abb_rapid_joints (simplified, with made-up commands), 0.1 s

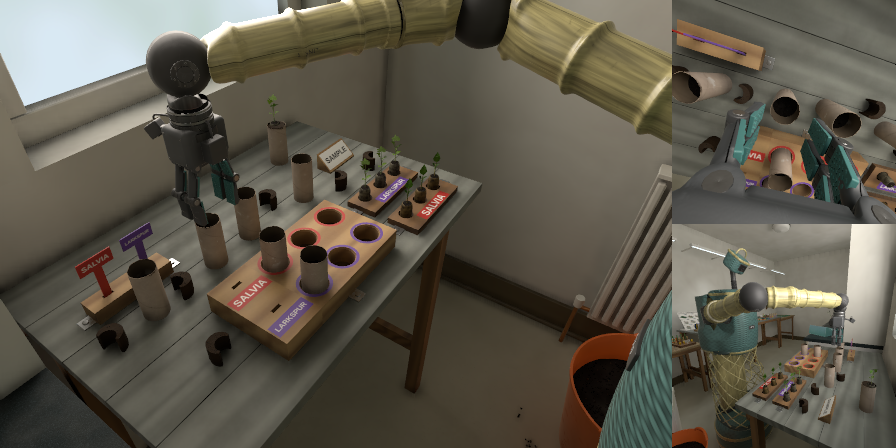R joints 101 17 81 81 102 86 -121, 821 72 992, -1 0 -100, 5 -100 0, 59. Torso joints 613. Camera 258 434 1451, 49 -61 -62, -78 -62 0
MoveAbsJ [101.0,16.8,80.6,80.6,102.0,85.9,-120.7], v10, fine, tool0;
g_MoveTo 59.3;
Set_torso [613.2];

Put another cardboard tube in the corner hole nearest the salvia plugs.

MoveAbsJ [100.2,16.0,80.2,78.8,101.0,84.8,-121.7], v150, fine, tool0;
